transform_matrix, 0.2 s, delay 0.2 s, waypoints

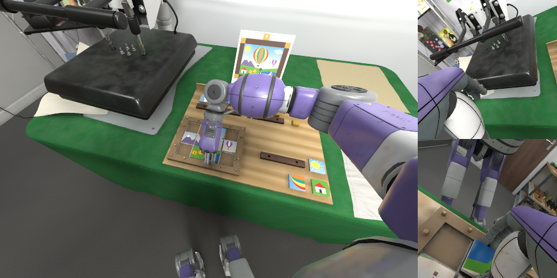R 395 -103 35, 0 0 -100, -85 52 -1, 48, tips 15 15 125, 24 77 126, 6 78 125, -10 43 56. L 357 239 408, 0 0 -100, -100 0 0, 96, tips 15 12 123, 21 -106 124, 4 -106 125, -13 -107 122. Base. Head -16 57. Camera 158 -19 519, 53 -15 -84, -28 -96 0
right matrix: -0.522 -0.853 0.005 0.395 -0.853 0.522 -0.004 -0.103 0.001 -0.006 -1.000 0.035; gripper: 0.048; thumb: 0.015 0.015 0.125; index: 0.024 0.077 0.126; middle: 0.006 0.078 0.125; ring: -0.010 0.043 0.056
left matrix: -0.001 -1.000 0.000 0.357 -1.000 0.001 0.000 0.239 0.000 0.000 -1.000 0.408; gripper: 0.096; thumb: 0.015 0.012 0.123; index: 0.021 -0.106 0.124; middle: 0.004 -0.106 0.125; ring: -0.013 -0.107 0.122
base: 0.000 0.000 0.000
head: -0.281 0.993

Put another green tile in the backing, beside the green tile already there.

right matrix: -0.522 -0.853 0.005 0.395 -0.853 0.522 -0.004 -0.103 0.001 -0.006 -1.000 0.039; gripper: 0.054; thumb: 0.016 0.011 0.125; index: 0.024 0.081 0.126; middle: 0.006 0.082 0.125
left matrix: 0.001 -1.000 -0.001 0.358 -1.000 -0.001 0.000 0.239 0.000 0.001 -1.000 0.407
base: 0.001 0.000 0.001
head: -0.277 0.985
